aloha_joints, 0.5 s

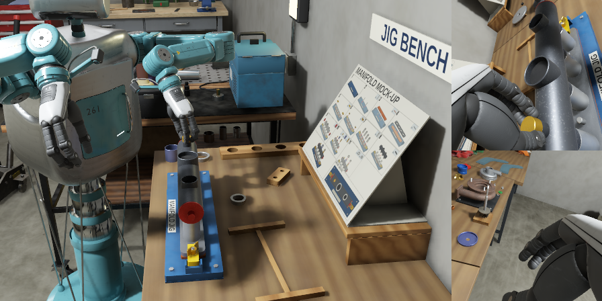R joints 138 64 -111 104 68 -90 106, 543 -413 334, 35 14 -93, 42 -91 2, 44, tips 15 18 125, 22 77 126, 4 77 126. L joints 102 19 -87 117 58 -90 75, 450 6 191, 5 12 -99, -94 35 -1, 17, tips 15 -31 124, 21 -62 125, 4 -64 125. Torso joints 309. Base. Camera 1221 -918 713, -51 75 -43, 83 56 -1
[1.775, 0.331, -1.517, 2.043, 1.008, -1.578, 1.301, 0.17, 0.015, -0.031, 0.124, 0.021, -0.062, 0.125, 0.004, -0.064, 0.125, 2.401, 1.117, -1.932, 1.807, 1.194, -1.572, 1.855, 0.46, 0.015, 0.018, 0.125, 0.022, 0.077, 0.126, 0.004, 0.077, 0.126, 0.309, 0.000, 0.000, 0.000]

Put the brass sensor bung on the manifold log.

[1.775, 0.331, -1.516, 2.044, 1.010, -1.579, 1.301, 0.27, 0.014, -0.025, 0.124, 0.021, -0.068, 0.126, 0.004, -0.069, 0.125, 2.393, 1.093, -1.911, 2.073, 1.194, -1.462, 1.842, 0.65, 0.015, 0.008, 0.125, 0.022, 0.085, 0.125, 0.004, 0.085, 0.125, 0.308, 0.000, 0.000, 0.000]
